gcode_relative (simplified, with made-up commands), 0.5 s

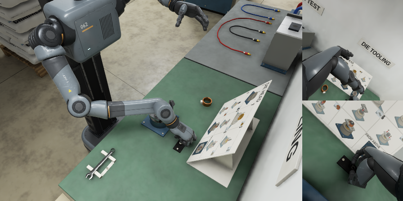R 640 -21 5, 1 0 -100, 98 21 1, 9, tips 17 29 107, 26 64 109, 6 44 75, -13 40 67. L 468 228 445, 61 -75 -27, -78 -62 -3, 96, tips 17 13 122, 29 -106 123, 6 -107 125, -18 -107 121. Base. Camera 871 -518 918, -43 49 -76, 78 63 -3

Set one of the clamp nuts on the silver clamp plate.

T1 G91 G1 X0.6 Y-1.3 Z-1.2 A0.0 B0.0 C0.0 S8.1
T1 M100 (thumb) 0.4 1.0 0.6
T1 M100 (index) 0.0 -1.4 -0.1
